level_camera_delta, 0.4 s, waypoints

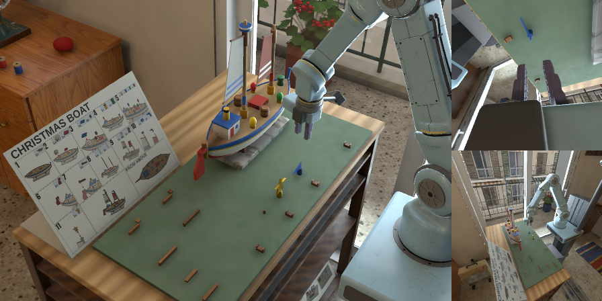R 208 894 1124, 0 100 -1, -62 1 78, 23. Base. Camera 1054, 0 65 76, 100 0 0

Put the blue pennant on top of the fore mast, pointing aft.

R504617501500469500500
